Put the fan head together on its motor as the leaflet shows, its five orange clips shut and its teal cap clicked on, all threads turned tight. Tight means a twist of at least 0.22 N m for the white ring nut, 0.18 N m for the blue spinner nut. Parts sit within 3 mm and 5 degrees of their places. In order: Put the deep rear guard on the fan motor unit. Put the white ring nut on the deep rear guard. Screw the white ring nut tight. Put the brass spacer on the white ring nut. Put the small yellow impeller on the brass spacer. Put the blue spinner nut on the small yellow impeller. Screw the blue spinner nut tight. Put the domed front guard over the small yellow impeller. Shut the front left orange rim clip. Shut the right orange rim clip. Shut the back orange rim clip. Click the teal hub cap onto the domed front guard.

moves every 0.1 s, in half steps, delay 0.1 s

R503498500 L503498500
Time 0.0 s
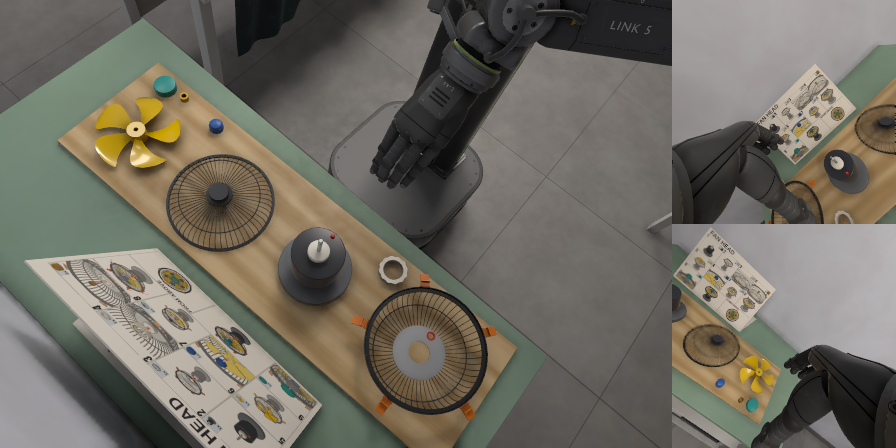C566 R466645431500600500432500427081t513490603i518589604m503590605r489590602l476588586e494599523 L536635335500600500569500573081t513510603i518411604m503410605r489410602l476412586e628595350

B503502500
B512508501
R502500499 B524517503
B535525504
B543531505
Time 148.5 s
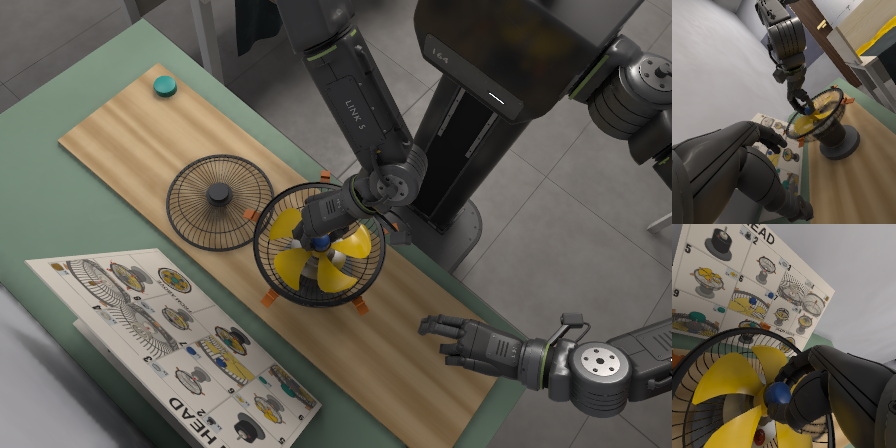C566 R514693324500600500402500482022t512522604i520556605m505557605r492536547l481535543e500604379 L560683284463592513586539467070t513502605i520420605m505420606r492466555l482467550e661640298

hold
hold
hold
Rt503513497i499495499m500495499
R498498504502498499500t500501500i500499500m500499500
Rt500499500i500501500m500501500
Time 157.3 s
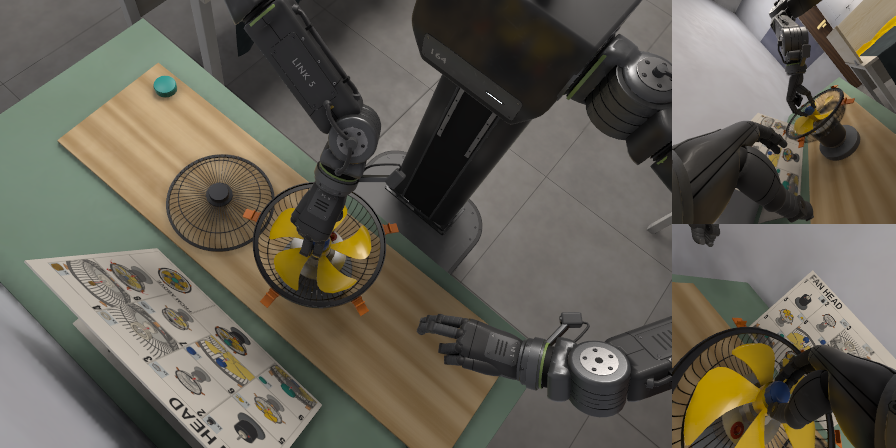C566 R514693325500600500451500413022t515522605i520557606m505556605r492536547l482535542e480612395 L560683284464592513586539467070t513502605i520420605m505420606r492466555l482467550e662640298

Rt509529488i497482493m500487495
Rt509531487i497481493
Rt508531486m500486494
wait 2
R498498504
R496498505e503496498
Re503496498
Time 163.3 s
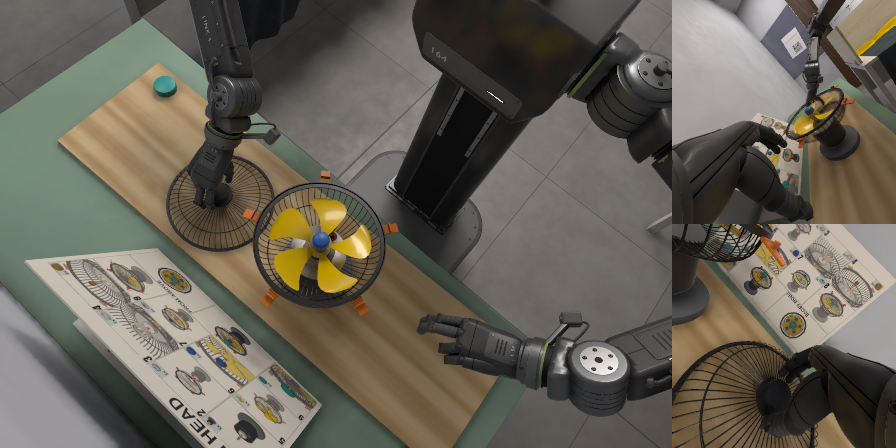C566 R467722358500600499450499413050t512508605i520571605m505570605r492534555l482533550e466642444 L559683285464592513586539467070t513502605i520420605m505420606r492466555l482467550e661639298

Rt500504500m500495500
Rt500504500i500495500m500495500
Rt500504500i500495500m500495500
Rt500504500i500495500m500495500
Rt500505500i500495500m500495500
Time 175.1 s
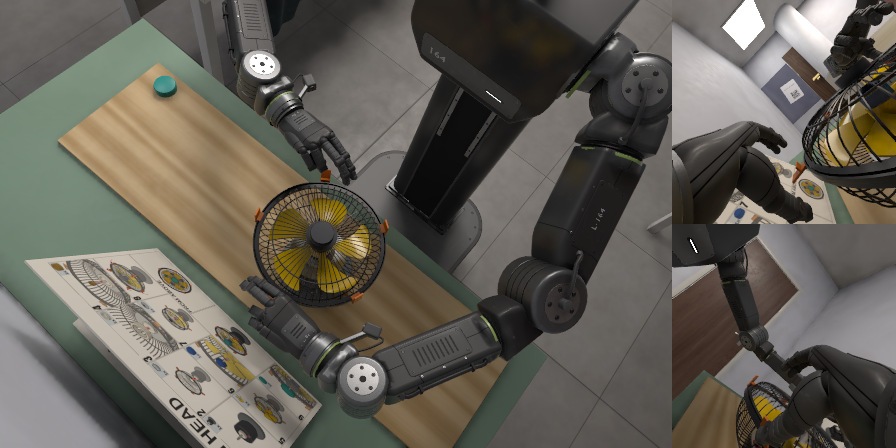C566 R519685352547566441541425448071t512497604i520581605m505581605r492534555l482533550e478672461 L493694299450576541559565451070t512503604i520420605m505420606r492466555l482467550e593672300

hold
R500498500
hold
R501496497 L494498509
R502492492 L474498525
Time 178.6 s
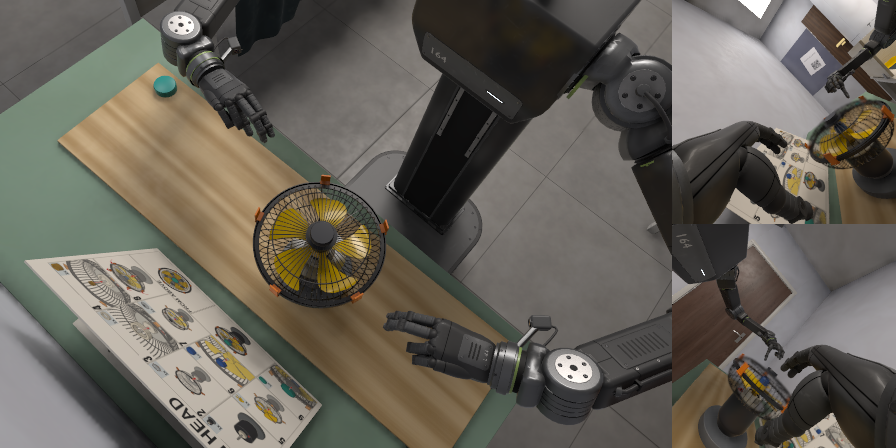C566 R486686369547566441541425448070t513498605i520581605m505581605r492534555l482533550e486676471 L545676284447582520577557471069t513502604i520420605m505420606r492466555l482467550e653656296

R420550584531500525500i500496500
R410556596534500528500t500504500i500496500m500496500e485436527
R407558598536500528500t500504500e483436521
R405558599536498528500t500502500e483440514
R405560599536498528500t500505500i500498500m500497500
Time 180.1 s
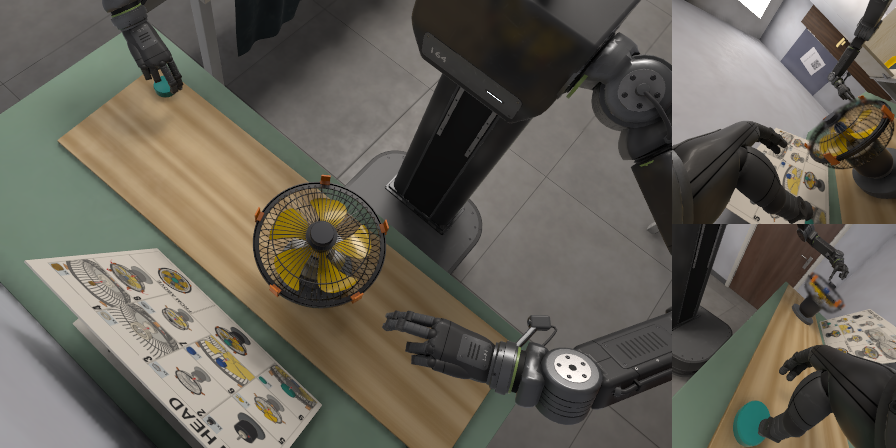C566 R434720422502600498562497422058t513504605i520574605m505574605r492534555l482533550e478655472 L544676284447582520577557471069t513502604i520420605m505420606r492466555l482467550e653656296

hold
hold
hold
R500520500
R499536498501502502500
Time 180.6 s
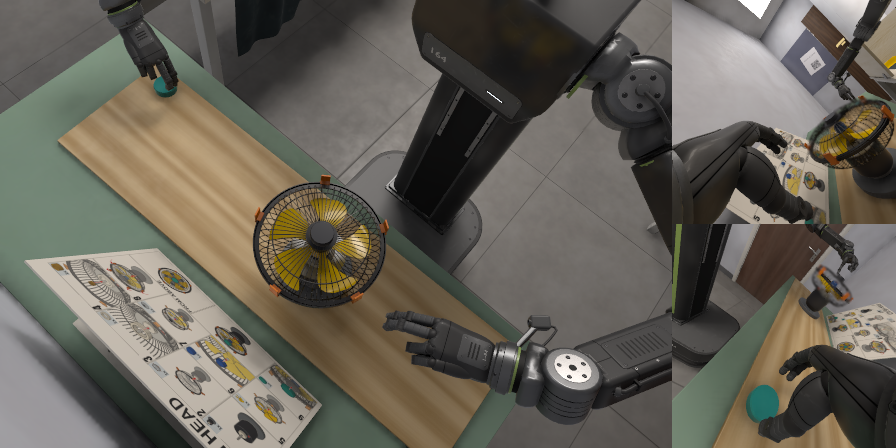C566 R432721423500600500563500422058t513504605i520574605m505574605r492534555l482533550e477655472 L545676284447582520577557471069t513502604i520420605m505420606r492466555l482467550e653656296

R499544498
R502540499e498518487
R503532501e496512488
R503526501
R503518501
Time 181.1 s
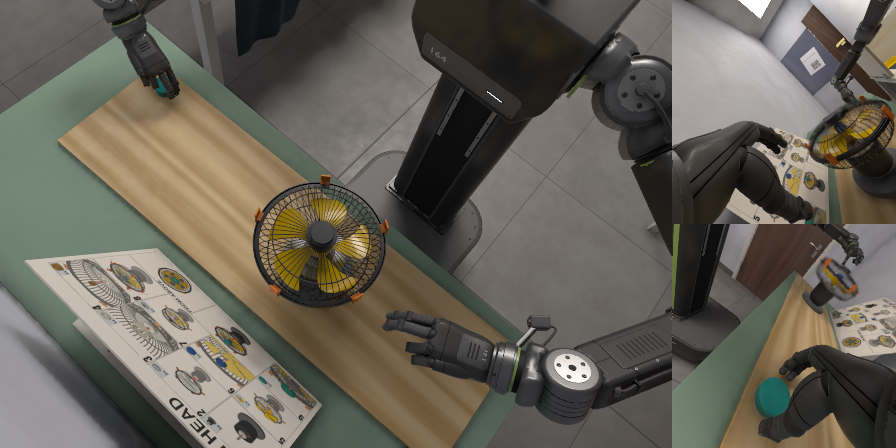C566 R432728423500600501562500422058t513504605i520574605m505574605r492534555l482533550e477659470 L544676284447582520577557471069t513502604i520420605m505420606r492466555l482467550e653656296

hold
hold
Rt500503500i500498500m500497500
Rt500505500i500496500m500495500
Ri500496500
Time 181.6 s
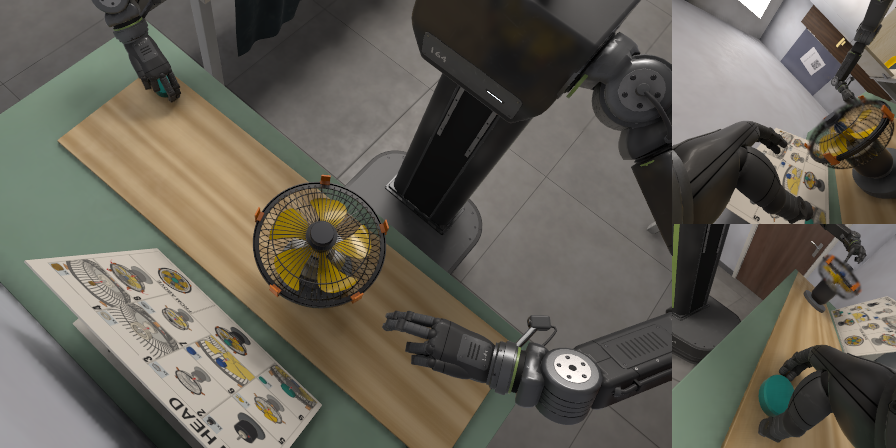C566 R432730423500600501562501422055t513505605i520573605m505573605r492534555l482533550e477660469 L544676284447582520577557471069t513502604i520420605m505420606r492466555l482467550e653656296

Rt500504500i500495500m500495500
Rt500504500i500495500m500495500
Rt500504500i500495500m500495500
Rt500504500i500495500m500495500
Rt500499500i500495500m500499500
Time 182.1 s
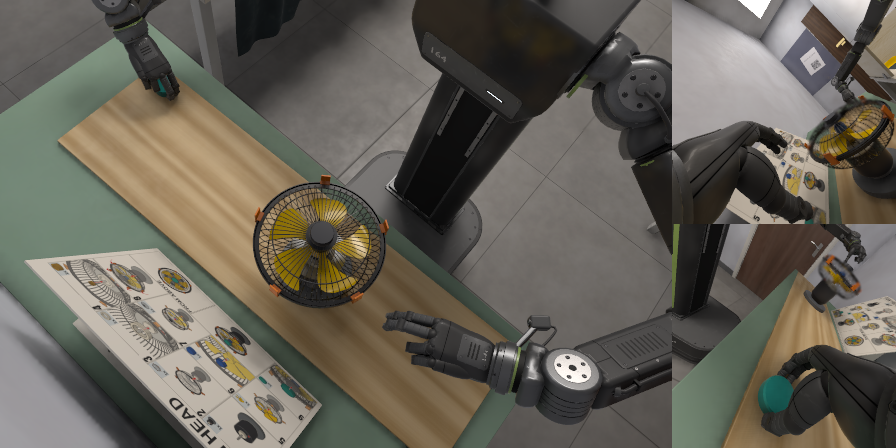C566 R432730423500600501562501422043t513510605i520566606m505566606r492534555l482533550e477660469 L544676284447582520577557471069t513502604i520420605m505420606r492466555l482467550e653656296

Rt500506500i499497500m500497499
Rt501518497i499493499m500492498r500500498l500500498
Rt502530493i499489498m500487496
Rt503531492i499486497m500486496r500500497l501500498
Rt503531491i498483496m500484495l501501498
Rm500483495r500500498
Rr500500498l500500498
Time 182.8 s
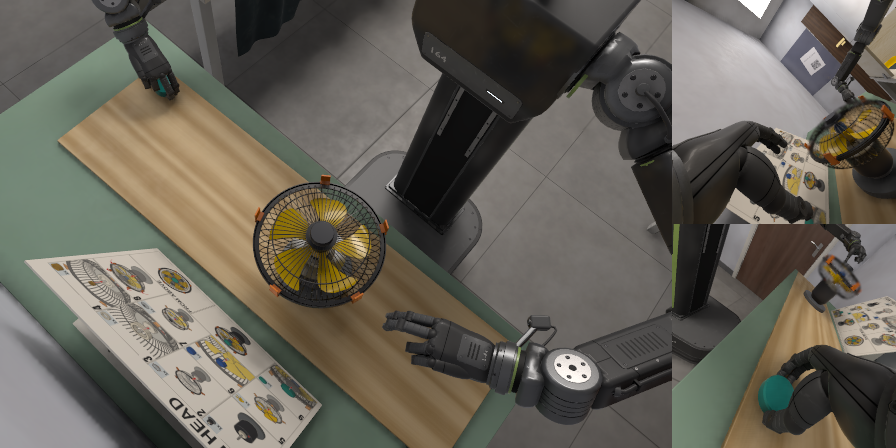C566 R432730423500600501562501422039t513513604i521565606m505565605r492534553l482533547e477660469 L544676284447582520577557471069t513502604i520420605m505420606r492466555l482467550e653656296

Rr500500498l500500498
hold
Rt502531491r500500498l500501498
hold
hold
Rr500501498l500501499
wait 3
R503468501
R507438495497500499500r500501499
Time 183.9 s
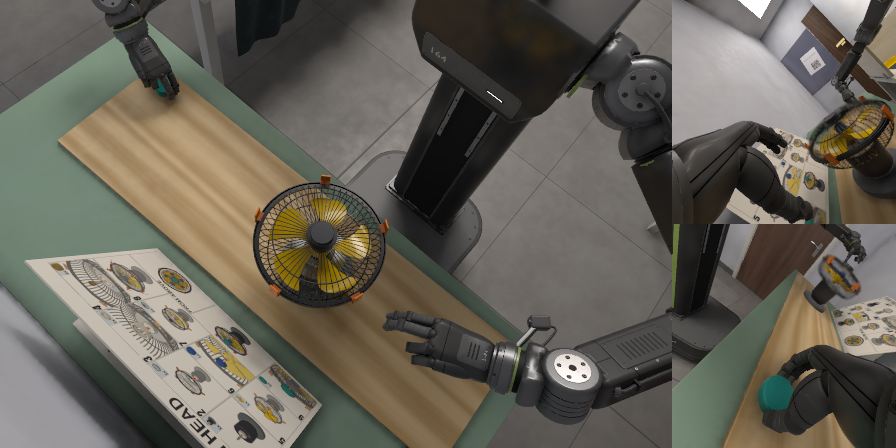C566 R432730423500600501562501422039t513513605i520564605m505564605r492535548l482535543e477660469 L544676284447582520577557471069t513502604i520420605m505420606r492466555l482467550e653656296

R523412474
R544404451
R564410424
R580418408
R588424398
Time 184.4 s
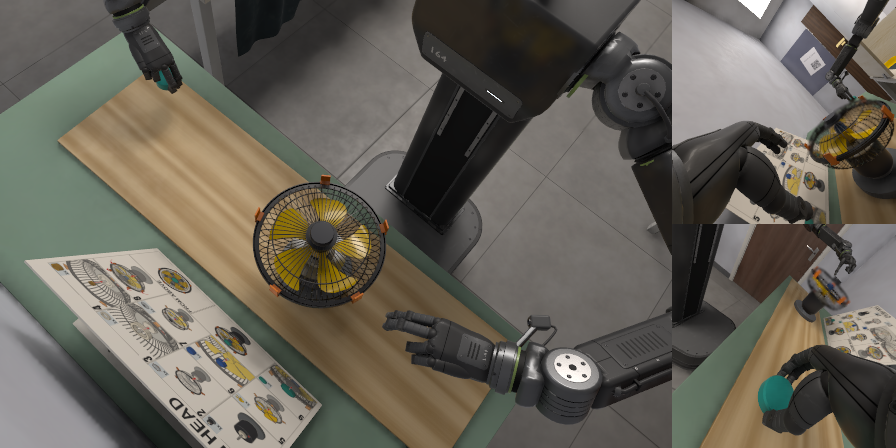C566 R438715415499600500562500422039t513513605i520564605m505564605r492535547l482535543e478650474 L545676284447582520577557471069t513502604i520420605m505420606r492466555l482467550e653656296

R591428396
R590428394
R590428394
R590430394
R590430394
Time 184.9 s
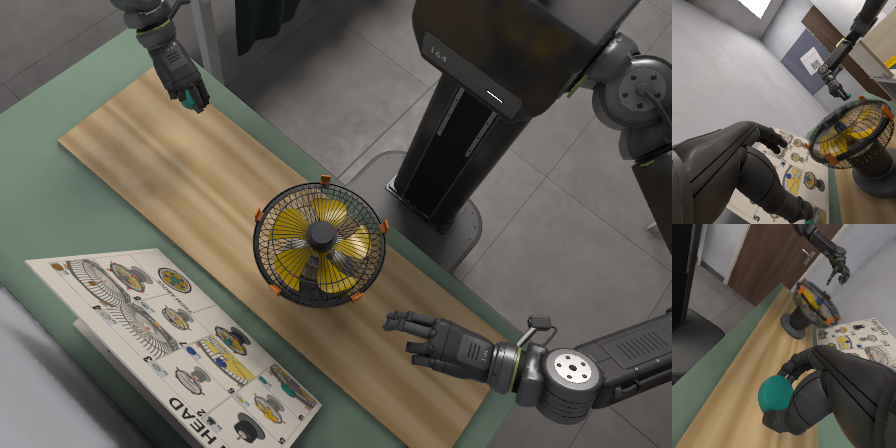C566 R457700393499600500562501422039t513513605i520564605m505564605r492535547l482535543e477649473 L545676284447582520577557471069t513502604i520420605m505420606r492466555l482467550e653656296

R589430393e476540444
R590430394e471530433
R590428394e466514422
R590430394e463500411
R590432394e463486404
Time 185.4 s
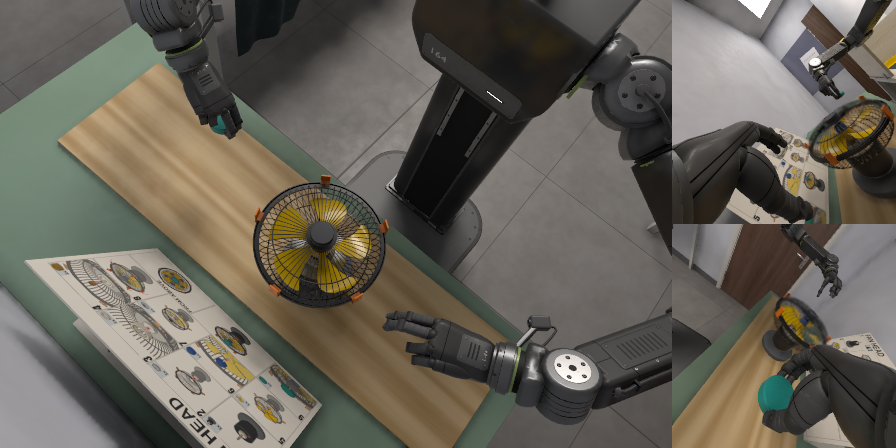C566 R472688375500600500562500422039t513513605i520564605m505564605r492535547l482535543e473654464 L545676284447582520577557471069t513502604i520420605m505420606r492466555l482467550e653656296

R592438393e465478396
R592450390e470482382
R595464388e477484378
R598478384e484484370
R599488383
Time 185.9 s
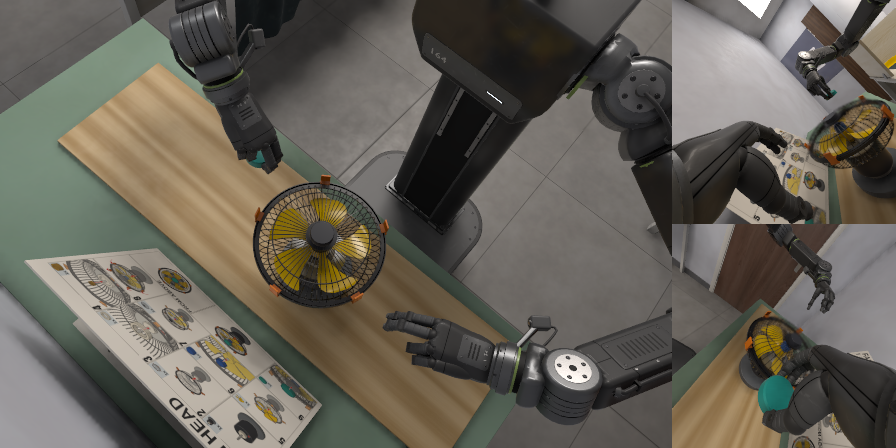C566 R490678353500600500562501422039t513513605i520564605m505564605r492535547l482535543e466651444 L545676284447582520577557471069t513502604i520420605m505420606r492466555l482467550e653656296

R599494383
R598498384
R592506390
R583514402
R558514433
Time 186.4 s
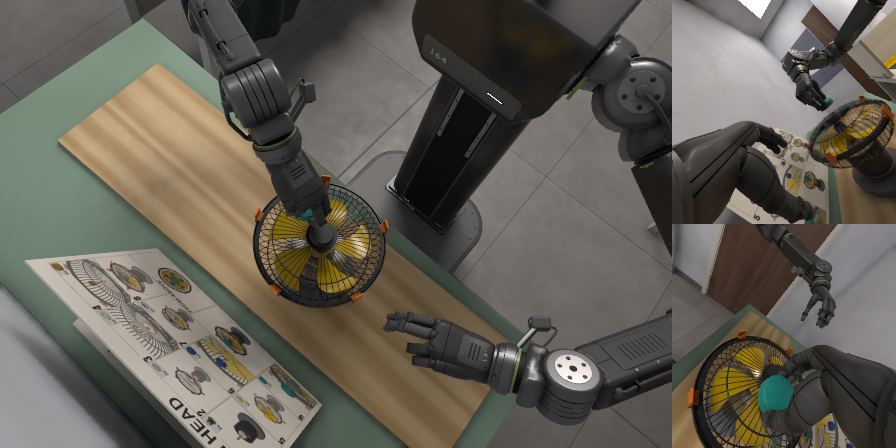C566 R508677331500600501562501422039t513513605i520564605m505564605r492535547l482535543e467651418 L545676284447582520577557471069t513502604i520420605m505420606r492466555l482467550e653656296

hold
R514504488
hold
hold
hold
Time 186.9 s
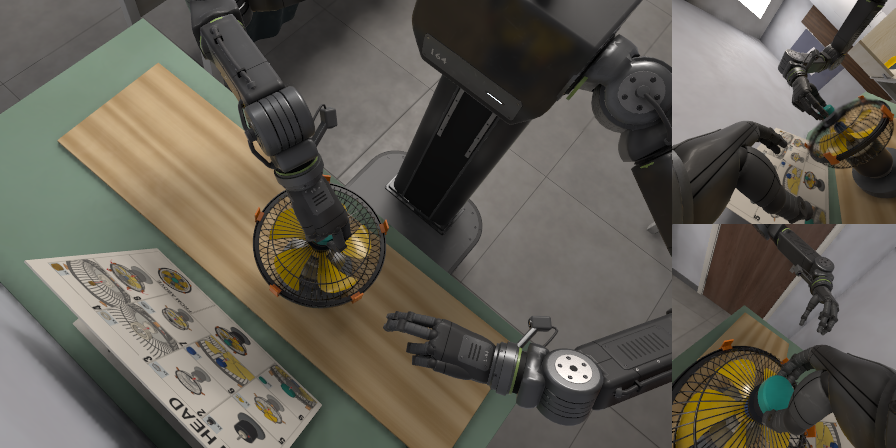C566 R514679324500600500562500422039t513513605i520564605m505564605r492535547l482535543e470652408 L545676284447582520577557471069t513502604i520420605m505420606r492466555l482467550e653656296

hold
hold
R498500504
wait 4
R498502504
R497506502
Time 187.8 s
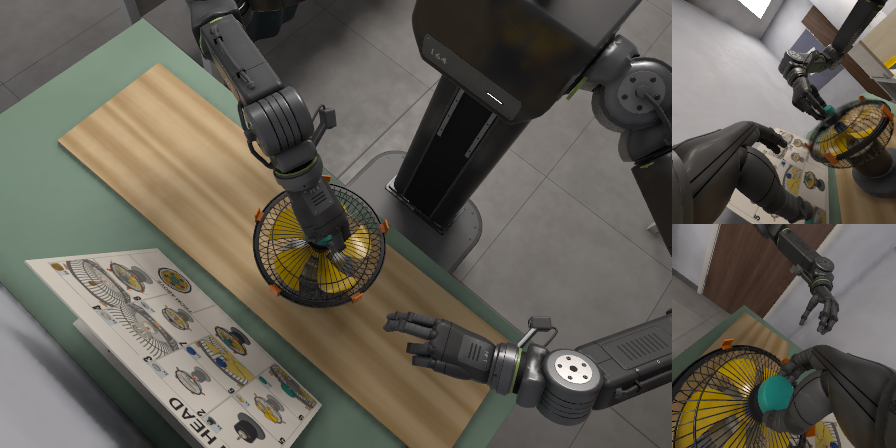C566 R514679324500600500562500422039t513513605i520564605m505564605r492535547l482535543e470652408 L545676284447582520577557471069t513502604i520420605m505420606r492466555l482467550e653656296

R497510502
R499512503
R499512503
R499512503
R499512503
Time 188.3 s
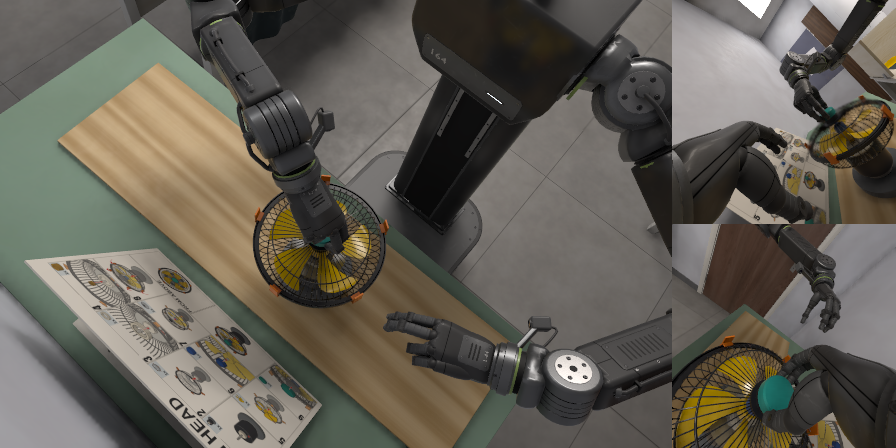C566 R514681324500600500562500422039t513513605i520564605m505564605r492535547l482535543e470653408 L545676284447582520577557471069t513502604i520420605m505420606r492466555l482467550e653656296

R501512502
R501510502
hold
hold
hold
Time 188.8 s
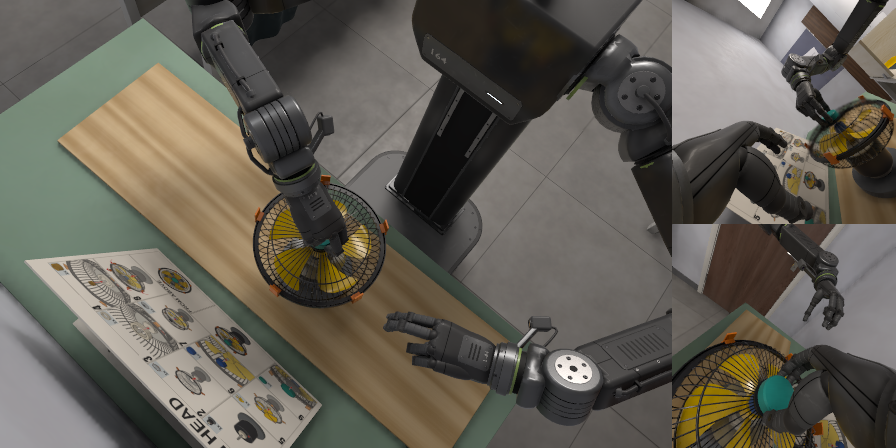C566 R514683324500600500562500422039t513513605i520564605m505564605r492535547l482535543e470654409 L545676284447582520577557471069t513502604i520420605m505420606r492466555l482467550e653656296

R499504503
R499508503
R499512503
R499512503
R499514503
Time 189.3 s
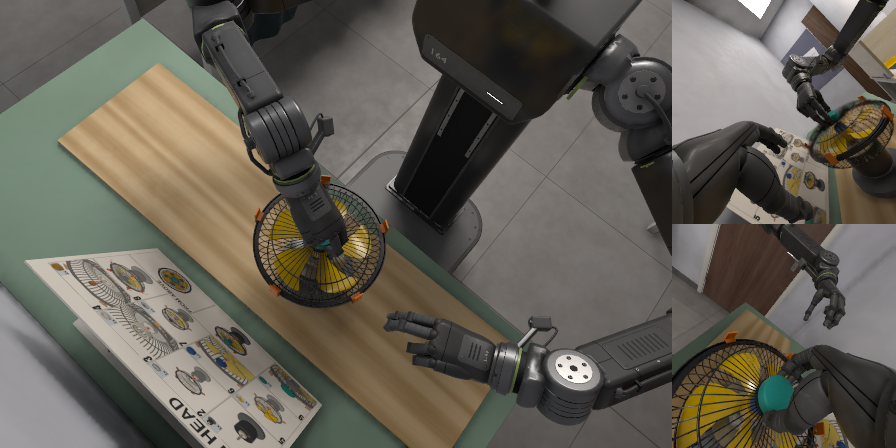C566 R514684324500600499562500422039t513513605i520564605m505564605r492535547l482535543e470654409 L545676284447582520577557471069t513502604i520420605m505420606r492466555l482467550e653656296

R499516503
R499516503t504531491m499485496r499501500
hold
hold
R499506503e500496500
R499500503
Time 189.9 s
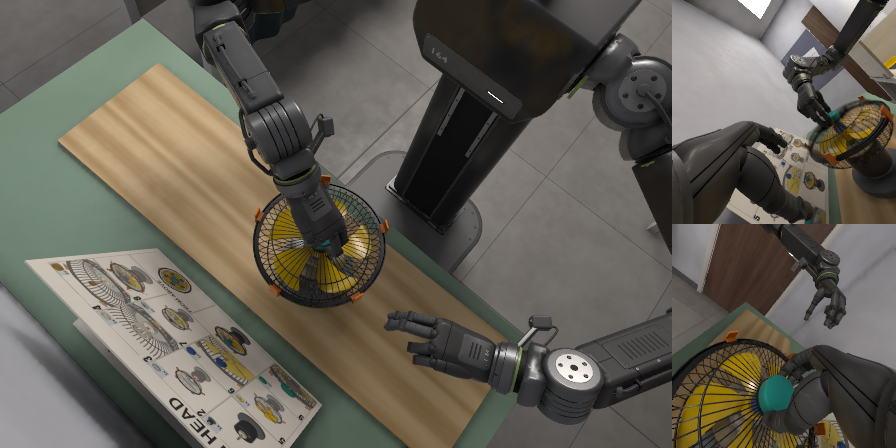C566 R514684324500600499562499422039t513512604i520564605m504564605r491536547l482535543e470655409 L545676284447582520577557471069t513502604i520420605m505420606r492466555l482467550e653656296

R499496503
R499492503
hold
hold
hold
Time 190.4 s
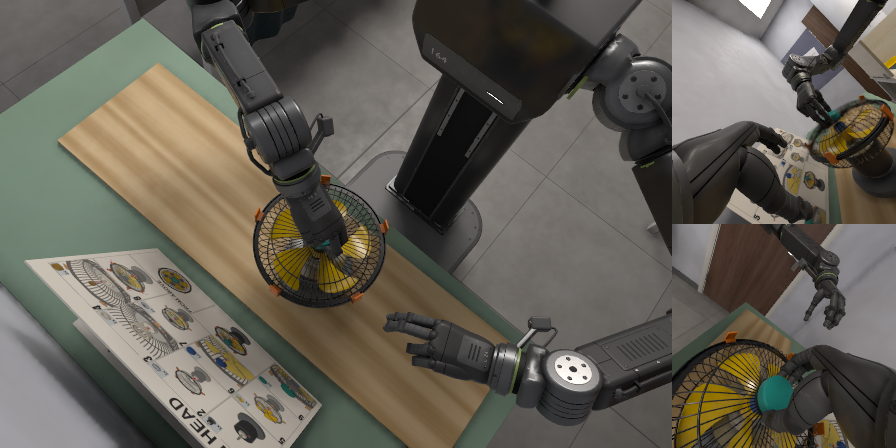C566 R514684324500600500562500422039t514512605i520564605m504564605r491536547l482535543e470654409 L545676284447582520577557471069t513502604i520420605m505420606r492466555l482467550e653656296

Rt501532491
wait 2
Rt500517497i499492499m501492498
R499496503t501500500i501500500m500499500
Rt500499500i500501500m500501500
R499496503t500499500i500501500m500501500
Rt500499500i499502500m500502500
Rt500498500i500503500m500503500
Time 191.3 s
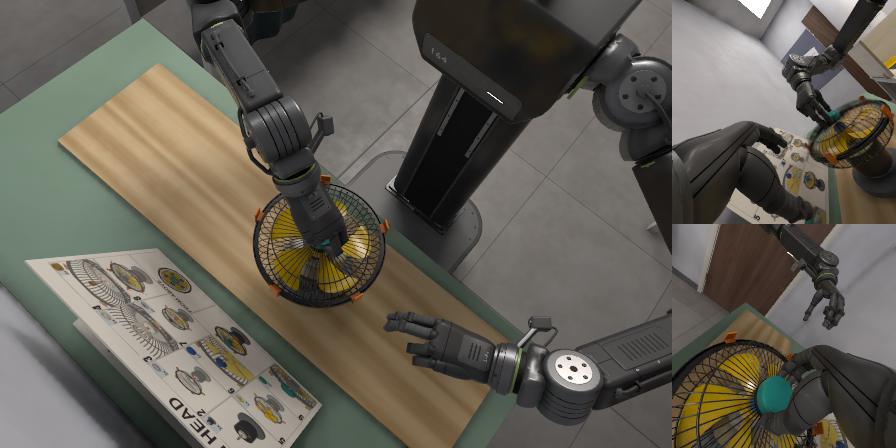C566 R514683324500600500562500422044t514510605i520566606m504566606r491536547l482535543e470653409 L545676284447582520577557471069t513502604i520420605m505420606r492466555l482467550e653656296

Rt500493500i500508500m500508500r500498502l500500501
Rt499493500i500508500m501508500r500499503l501498503
Rt499495500i500505500r500498506l501498504
Rt499499500r500500504l500499502
Rr500500502l500500501
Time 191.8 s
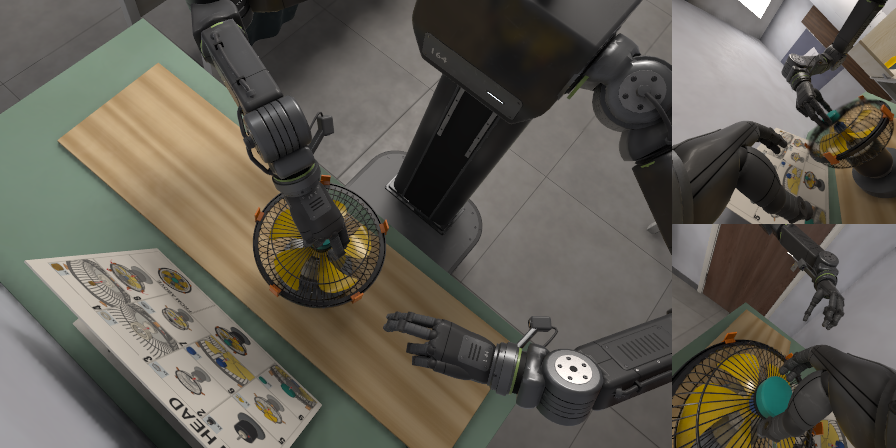C566 R514683324500600500562500422059t513503605i520574606m505574606r491534551l482533546e470653409 L545676284447582520577557471069t513502604i520420605m505420606r492466555l482467550e653656296

Rr500500502l500500501
hold
R499496503
R496474508r500500502l500500501
R487436516502500499500l500500501
R464418537t500495500i500506500m500506500l500500501e483450529
R435428561l501500501e475446566
